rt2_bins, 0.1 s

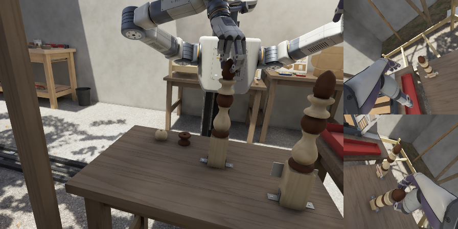R 543 -79 1055, -1 0 -100, 91 41 -1, 42, tips 15 19 124, 24 76 126, 6 76 126, -10 41 61, -22 40 54. L 588 194 1197, 0 0 -100, -100 0 0, 96, tips 15 12 123, 21 -106 124, 4 -106 125, -13 -107 122, -28 -104 102. Base. Camera 1185 -203 1131, -93 -6 -35, -8 100 4

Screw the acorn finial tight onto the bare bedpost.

0 128 128 128 128 127 168 143 128 128 128 128 127 128 128 128 128 128 128 128 128 128 128 128 128 128 128 128 128 0 128 128 128 128 128 128 128 128 128 128 128 128 128 128 128 128 128 128
